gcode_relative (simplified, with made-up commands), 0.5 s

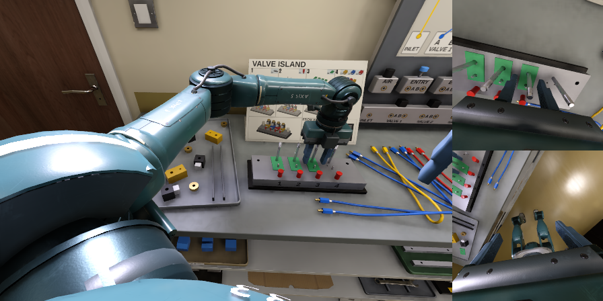R 349 -51 1206, 0 0 -100, 0 -100 0, 110. L 576 179 966, 0 0 -100, 67 -74 0, 42. Base. Head 46 40. Camera 89 61 1355, 54 55 -64, 72 -70 0

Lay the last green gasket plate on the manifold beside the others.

T2 G91 G1 X-14.1 Y11.0 Z73.0 A-0.2 B0.1 C3.6 S47.7
